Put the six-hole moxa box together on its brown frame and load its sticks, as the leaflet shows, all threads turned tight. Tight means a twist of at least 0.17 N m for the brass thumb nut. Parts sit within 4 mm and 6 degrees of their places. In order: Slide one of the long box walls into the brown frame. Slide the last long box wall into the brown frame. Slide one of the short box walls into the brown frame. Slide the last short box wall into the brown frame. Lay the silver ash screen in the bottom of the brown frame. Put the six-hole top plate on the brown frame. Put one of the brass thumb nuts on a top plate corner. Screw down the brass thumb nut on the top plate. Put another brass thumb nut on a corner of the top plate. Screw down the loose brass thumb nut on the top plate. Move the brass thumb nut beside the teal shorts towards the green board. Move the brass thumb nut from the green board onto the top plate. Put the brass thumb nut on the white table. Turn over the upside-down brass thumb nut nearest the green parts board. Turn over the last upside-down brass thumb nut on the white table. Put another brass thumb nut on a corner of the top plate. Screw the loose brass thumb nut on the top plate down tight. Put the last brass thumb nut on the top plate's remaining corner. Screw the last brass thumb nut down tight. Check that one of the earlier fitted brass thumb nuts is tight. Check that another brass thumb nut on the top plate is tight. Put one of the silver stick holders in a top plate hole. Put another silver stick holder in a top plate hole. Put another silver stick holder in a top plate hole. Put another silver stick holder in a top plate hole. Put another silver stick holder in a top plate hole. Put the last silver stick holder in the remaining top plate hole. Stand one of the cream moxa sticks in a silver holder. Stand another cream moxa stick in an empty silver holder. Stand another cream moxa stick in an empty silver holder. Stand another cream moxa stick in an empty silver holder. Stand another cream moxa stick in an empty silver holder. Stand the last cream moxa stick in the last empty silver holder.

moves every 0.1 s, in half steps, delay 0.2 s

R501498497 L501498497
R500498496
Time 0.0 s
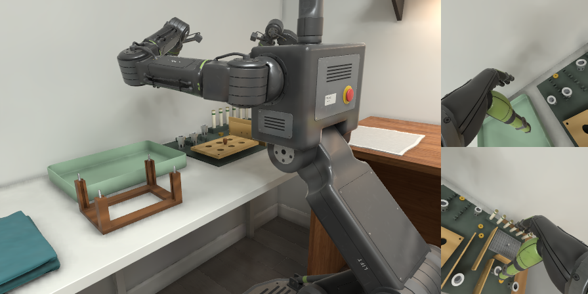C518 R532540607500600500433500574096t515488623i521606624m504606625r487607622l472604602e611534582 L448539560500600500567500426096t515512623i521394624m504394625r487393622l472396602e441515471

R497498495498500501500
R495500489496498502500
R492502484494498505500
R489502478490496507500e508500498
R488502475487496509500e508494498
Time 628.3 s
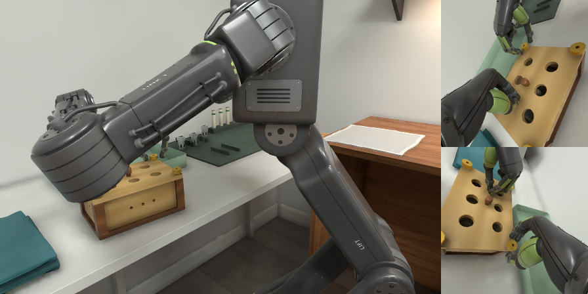C518 R445578472499600498402499478032t514523624i524570625m506570625r490541560l478540555e498543549 L426579437500600502505502400000t513457623i518450625m504452624r490457556l478459551e453534343

R501498502500422500500r500500502
R501496502500420500500l500500501
R500496500498420501500r500499501
R500496500498438501500r500499501
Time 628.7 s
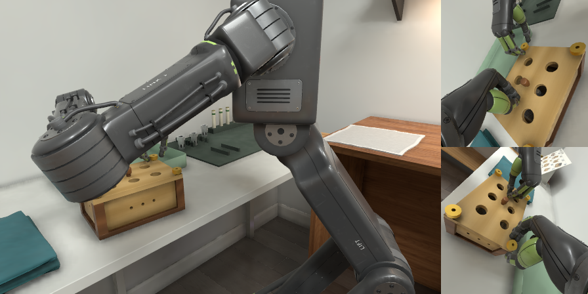C518 R445578472499600499422499437031t515524624i524570625m506570625r490541565l479539559e499535555 L426579437500600502505502400000t513457623i518450625m504452624r490457556l478459551e453534343

R500496500498470501500
hold
R500498500
hold
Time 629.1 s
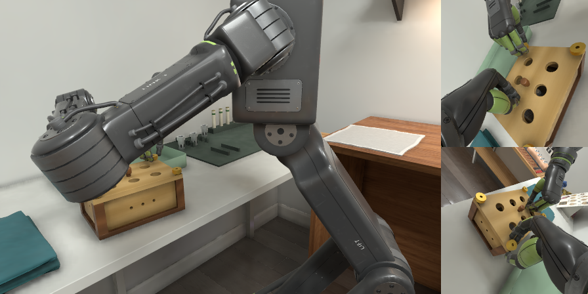C518 R445577472498600499456498410031t515524624i524570625m506569625r490540566l479539560e497529557 L426579437500600502505502400000t513457623i518450625m504452624r490457556l478459551e453534343

hold
R502502499
Rt500505500i500495500m500495500
hold
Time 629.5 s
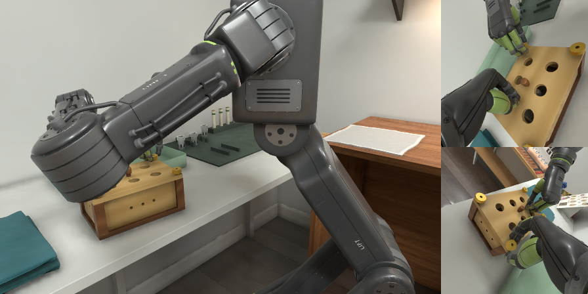C518 R444577472498600498456498410031t515524624i524570625m506569625r490540566l479539560e497529557 L426579437500600502505502400000t513457623i518450625m504452624r490457556l478459551e453534343

Rt500505500i500495500m500495500
Rt500504500i500495500m500495500
Rt500504500i500495500
Rt500504499i499498499m500498499
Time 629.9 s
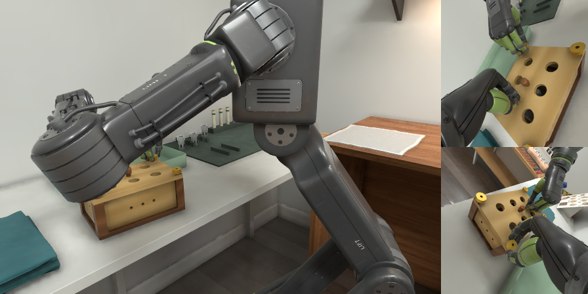C518 R445578472498600498456498410021t515529624i524565625m506564625r490540566l479539560e497529557 L426579437500600502505502400000t513457623i518450625m504452624r490457556l478459551e453534343

Rt501517494i498493497m500493496r500500498l500501498
R503500501t503527489i498488495m499488494r500500497l501500497
R503498501500506500500t503528489i498486496m499487494r500500497l501500497
R502498499500520500500t503528488i498485495m499486494r500500497l501500497
R502498499500534500500t504528488r500500497
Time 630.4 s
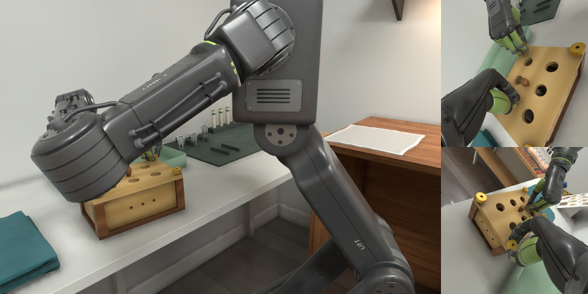C518 R445578472499600498456498410016t515531624i523563625m506563625r490540564l479539558e497529557 L426579437500600502505502400000t513457623i518450625m504452624r490457556l478459551e453534343

R502498499500544500500i498486495r500500497l500500498
R500498500502550499500t506526489i498487495r500500497l500500498
R500498500502552499500t508524491i497489496m500486494l500500498
R500498500500552500500t509521492i497490496m500487494r500501497l500501498
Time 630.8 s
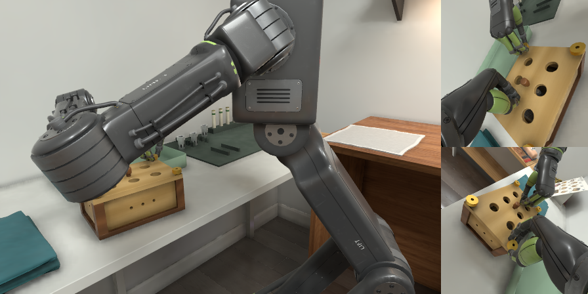C518 R445578472499600498437498423015t511532623i524562625m506563625r490540561l479539555e499531557 L426579437500600502505502400000t513457623i518450625m504452624r490457556l478459551e453534343

R500498500501554502500t511520493i497491497m500488495
R502496499500552500500t511519494m499490496l500501499
R503496496500550500500t512518494m499491496r499501499l500501499
R505498496500540500500t513517494m500493497
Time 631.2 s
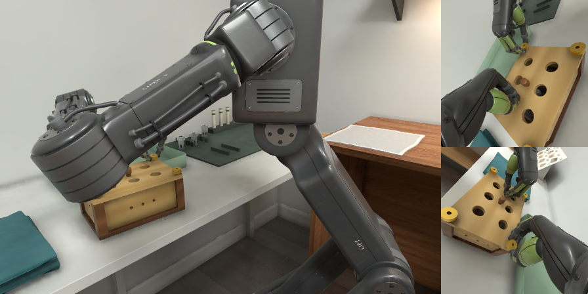C518 R445578472499600499412498453015t509533623i525562625m506562625r491541557l479540552e499538554 L426579437500600502505502400000t513457623i518450625m504452624r490457556l478459551e453534343

Rm500497499r499501499l500501499
R504498494500504500500t512516494r500501499
Rt512518494i497488496m500495498r500502499
hold
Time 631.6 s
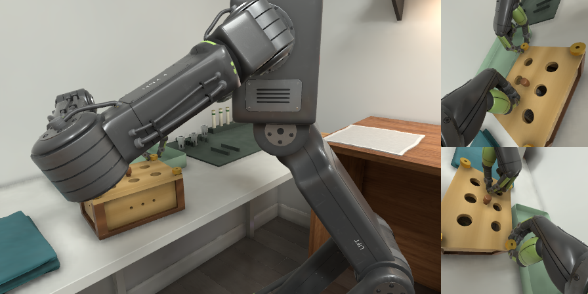C518 R445578472499600498402498479014t511532623i525563625m506560624r490542557l478541551e498543549 L426579437500600502505502400000t513457623i518450625m504452624r490457556l478459551e453534343

Rt506510498i498494498m500497499r499500500
Rt499500500i501500500m499500500r500499500
Rt500498500i501502500m500502500
Rt501496500i500504500m500504500
Rt502494500i500506500m500508500r500499502l500499501
Rt504494500i499504500m500508500r500498506l501497503
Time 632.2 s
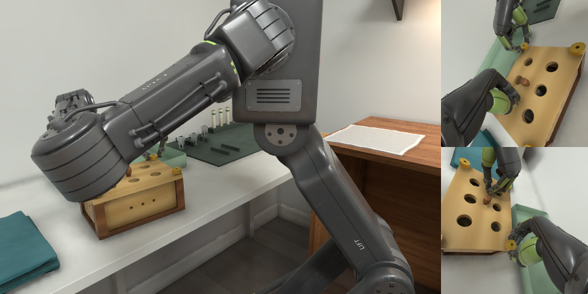C518 R445578472498600498402498479017t510530624i525564625m505561624r490542556l478542551e498543549 L426579437500600502505502400000t513457623i518450625m504452624r490457556l478459551e453534343

Rm501506501r500500505l501498505
Rt502499501m501502501r500500503
R500498500502476499500r500500502l500500502
R500498500502436499500r500500502l500500502e512454539
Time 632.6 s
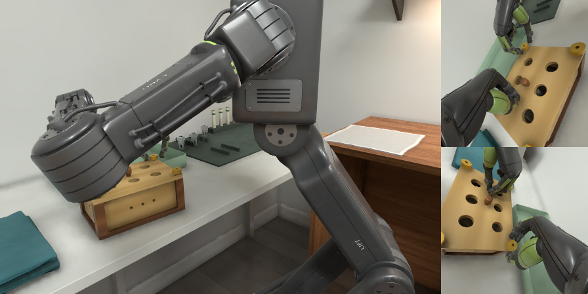C518 R445578472499600498402498479031t514524624i524569625m506570625r490541561l479539554e497543549 L426579437500600502505502400000t513457623i518450625m504452624r490457556l478459551e453534343

R501498502500414500500r500500502
R502496504497412499500r500500502l500500502
R501494502497422499500r500500502e491444522
R498494501498458501500r500500502l500500502
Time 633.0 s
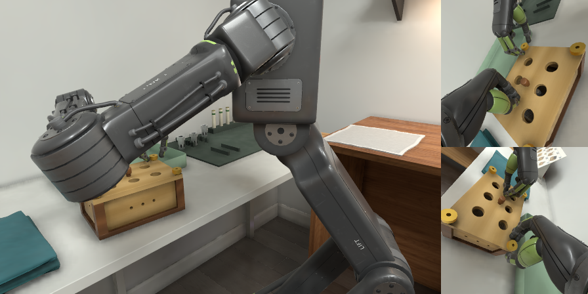C518 R445578472499600500418499443031t514524625i524569625m507570625r490541563l478539557e499535555 L426579437500600502505502400000t513457623i518450625m504452624r490457556l478459551e453534343

hold
R502500499498498501500t501500500r500499501l501500501
hold
hold
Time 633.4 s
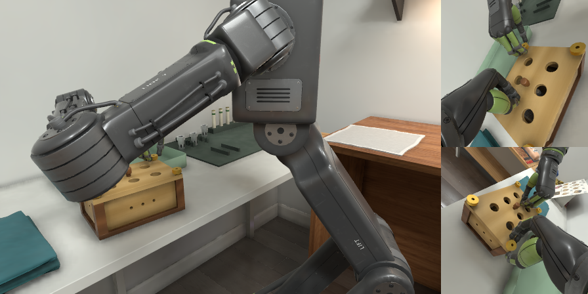C518 R445577472499600499443498418031t514524625i524569625m507570625r490541565l478539559e498528557 L426579437500600502505502400000t513457623i518450625m504452624r490457556l478459551e453534343

R502500499
R502502499502500499500t500506500i500495500m500495500
hold
Rt500506500i500495500m500495500
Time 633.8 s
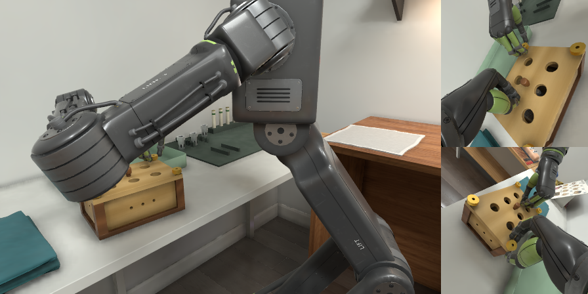C518 R445578472499600498443498418030t515524625i524569625m507570625r490540566l479539559e498528557 L426579437500600502505502400000t513457623i518450625m504452624r490457556l478459551e453534343

Rt500505500i500495500m500495500
Rt500506498i499497499m500498499
Rt501518494i498492498m499493497r500501498l500500498
R503500501500502500500t503528488i498487495m499488494r500500497
R500498500500510500500t504529488i498486495m499487494r500500497l501500497
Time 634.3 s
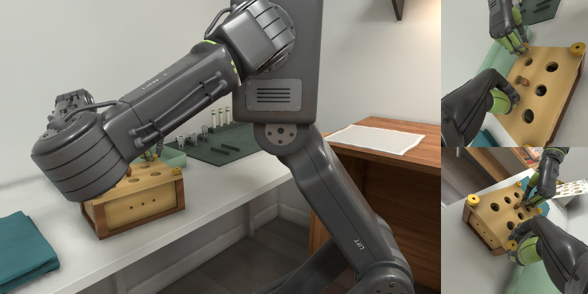C518 R445578472499600499443499418019t515530625i524564625m507564625r490540566l479539559e497528557 L426579437500600502505502400000t513457623i518450625m504452624r490457556l478459551e453534343

R500498500500522500500t504529488i498485495m499486494r500500497
R500498500500532500500t505530487i497485494m499485493r500500497l501501498
R500498500500540500500t506529488i497485495m500485494r500500497l500500498
R499498498500544500500t507527489m501487495r500500497l500500498
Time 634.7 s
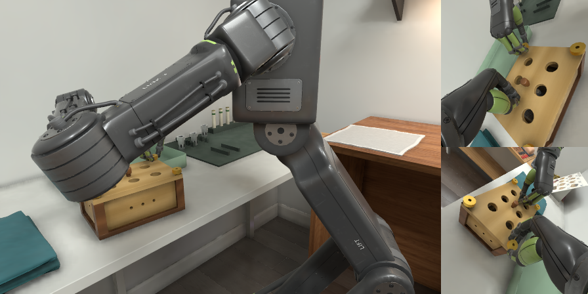C518 R445578472499600499434499425016t513532624i524563625m505563625r490540562l479539556e498529557 L426579437500600502505502400000t513457623i518450625m504452624r490457556l478459551e453534343

R500498500501544502500t508526489i498486495l500500498
R500498500501544502500t509525490i498488496m500488495r500501497l500501498
R500498500500544500500t509523492i498489496m499489495l500501498
R500498500500542500500t509521493i497491497e485520478
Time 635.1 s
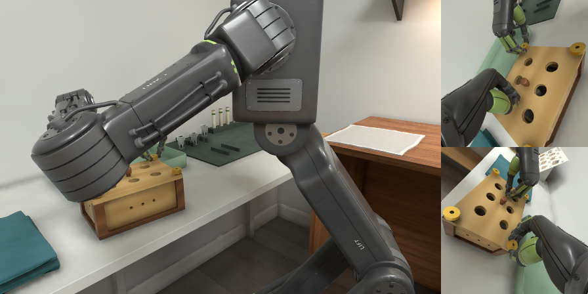C518 R445578472499600498414498449015t511532624i524562625m507563625r490540559l479540553e499534555 L426579437499600502505502400000t513457623i518450625m504452624r490457556l478459551e453534343

R500498500500540500500t510519493m499489495r499501499l500501499
R500498500502524499500t511519494i498492498m499490496l500501499
R500498500502508499500t511519494r500501499
Rt511521493i498489496r500501499
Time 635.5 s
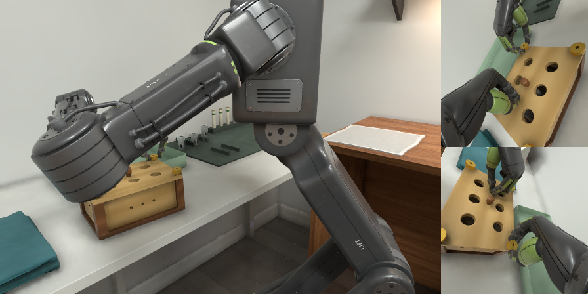C518 R445578472499600498403498477016t511532624i524563625m506562624r490541557l478541552e497539551 L426579437500600502505502400000t513457623i518450625m504452624r490457556l478459551e453534343

Rt510520493m500494498r500502499
Rt508515495i498492497m500496498r500501500
Rt503505499i499497500m500498500r500499500
Rt500499500i500501500m500501500
Rt500497500i500503500m500503500
Rt501495500i500505500m500505500
Rt503493500i500506500m500508500r500498503l500499504
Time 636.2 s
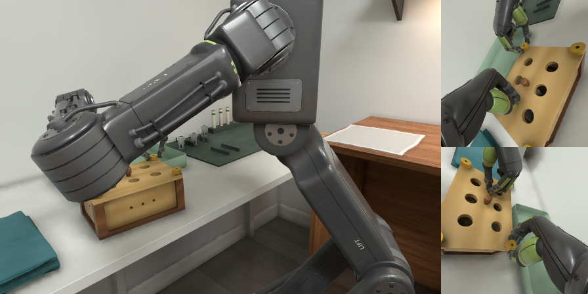C518 R445578472499600499402499478019t511529624i524565625m506563624r490542556l478542551e496540550 L426579437500600502505502400000t513457623i518450625m504452624r490457556l478459551e453534343

Rt503495500r500499506l500499503
Rt502498500i499501500m500503501l501498506
R503498501500494500500r500500503
R503498501500466500500t501500500r500500502l500500503
